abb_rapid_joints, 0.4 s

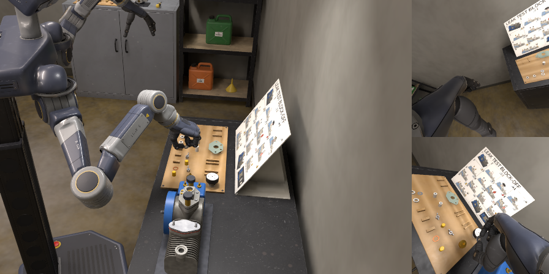R joints 72 69 -69 116 59 -85 30, 462 -282 150, 1 1 -100, 100 6 1, 5, tips 18 32 106, 18 60 108, 7 44 67, -10 42 60, -22 40 55. L joints 71 101 -42 103 91 -103 35, 422 298 359, 0 0 -100, -100 0 0, 96, tips 15 12 123, 21 -106 124, 4 -106 125, -13 -107 122, -28 -104 102. Torso joints 619. Base. Camera 155 -1294 887, 29 79 -55, 95 -32 4
T_ROB_R: MoveAbsJ [72.4,68.9,-69.4,116.2,58.8,-84.6,30.1], vmax, fine, tool0;
T_ROB_R: g_MoveTo 4.6;
T_ROB_R: Set_thumb [17.8,32.5,106.4];
T_ROB_R: Set_index [18.1,59.7,107.9];
T_ROB_R: Set_middle [6.6,44.4,67.2];
T_ROB_R: Set_ring [-10.0,41.6,60.1];
T_ROB_R: Set_little [-21.8,40.2,54.7];
T_ROB_L: MoveAbsJ [71.1,101.2,-42.4,102.9,90.9,-103.1,34.6], vmax, fine, tool0;
T_ROB_L: g_MoveTo 96.0;
T_ROB_L: Set_thumb [15.1,12.0,123.1];
T_ROB_L: Set_index [21.1,-105.7,124.2];
T_ROB_L: Set_middle [4.0,-106.2,125.3];
T_ROB_L: Set_ring [-12.5,-106.9,121.5];
T_ROB_L: Set_little [-28.1,-104.4,102.2];
Set_torso [619.4];
Set_base [0.0,0.0,0.0];

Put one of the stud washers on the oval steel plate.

T_ROB_R: MoveAbsJ [84.5,70.4,-61.3,104.8,77.1,-84.3,-1.4], vmax, fine, tool0;
T_ROB_R: g_MoveTo 0.0;
T_ROB_R: Set_thumb [17.8,35.4,104.5];
T_ROB_R: Set_index [19.4,54.6,105.9];
T_ROB_R: Set_middle [6.6,44.0,66.6];
T_ROB_R: Set_ring [-10.0,41.6,59.1];
T_ROB_R: Set_little [-20.8,40.2,53.8];
T_ROB_L: MoveAbsJ [71.1,101.0,-42.6,103.1,90.7,-102.9,34.6], vmax, fine, tool0;
Set_torso [620.7];
Set_base [-0.1,0.0,0.0];
